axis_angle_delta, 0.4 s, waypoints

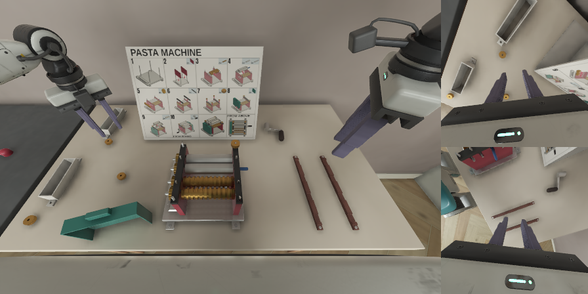R 360 -270 218, 0 0 -100, 88 -48 0, 37. L 518 379 100, -1 0 -100, 67 -74 0, 45. Base. Head 0 53. Camera 144 0 494, 60 0 -80, 0 -100 0

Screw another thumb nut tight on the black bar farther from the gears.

right position: 0.0 0.0 0.0
left position: 1.3 5.8 -4.3; rotation: 0.03 -0.04 1.00 9.9
base: 0.0 0.0 0.0
head: -0.1 0.0
